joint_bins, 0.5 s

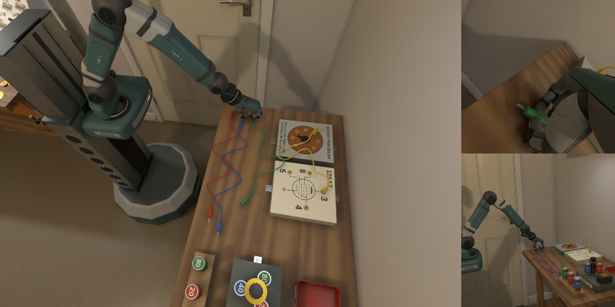R joints -6 28 114 -1 -3, 615 69 796, 4 -3 -100, 99 14 3, 0, tips 18 34 106, 19 53 108, 6 43 70. Torso joints 491. Base. Camera 675 -560 1556, -13 50 -85, 98 17 -5

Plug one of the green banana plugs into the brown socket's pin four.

129 117 122 142 121 0 128 128 128 129 128 127 128 128 125 128 128 128 128
